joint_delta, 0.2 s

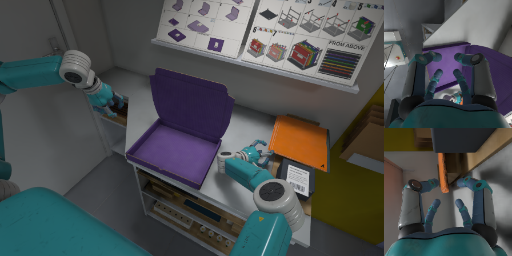R joints 100 36 -113 73 27 -82 -13, 727 -292 65, 79 -59 -16, 33 63 -70, 49, tips 0 -31 123, 32 0 123, 0 32 123, -32 0 123. L joints 115 81 -75 114 99 -90 -72, 473 278 237, 41 3 -91, 60 74 30, 36, tips 0 25 123, 25 0 123, 0 -25 123, -24 0 123. Torso joints 272. Base. Camera 78 -230 678, 68 31 -67, 46 -89 6

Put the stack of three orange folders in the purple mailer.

R480481487437466524507491t500505500i496500500m500495500r504500500 L500499500499500500500499t500500500i500500500m500500500r500500500 B500500500
